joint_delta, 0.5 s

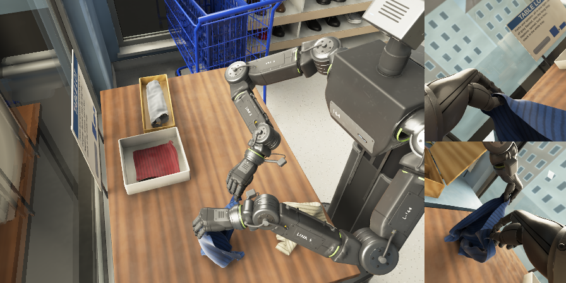R joints 60 39 -85 124 11 -65 71, 488 -23 989, 30 14 -94, 86 39 33, 0, tips 15 46 102, 18 56 105, 3 37 104, -11 42 102, -23 43 92. L joints 41 23 -40 95 22 -46 22, 652 51 1044, 48 -23 -85, -77 37 -53, 0, tips 15 -31 105, 22 -40 105, 3 -40 107, -11 -39 102, -23 -40 92. Torso joints 799. Base. Camera 791 508 1906, -26 -62 -74, -91 42 -3

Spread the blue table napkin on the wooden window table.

R545587518562547578465500t500515493i500489497m501497498r500499500l500500500 L510496522528471452528500t500476489i494511495m501508495r500500500l500500500 T499 B500500500
